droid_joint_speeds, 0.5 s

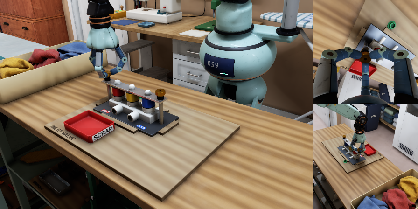R joints 7 41 76 1 55 -102, 582 -76 116, 0 0 -100, -7 100 0, 21, tips 0 -19 132, 16 9 132, -16 8 132. Torso joints 270. Base. Camera 1068 602 436, -64 -62 -46, -68 73 -4

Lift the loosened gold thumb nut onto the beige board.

[0.00, 0.00, -0.02, 0.01, 0.03, -2.02, 0.96, 0.000, 0.000, 0.000, -0.002, 0.000, 0.000, 0.000, 0.000, 0.000, 0.000, 0.000, 0.000, 0.000]
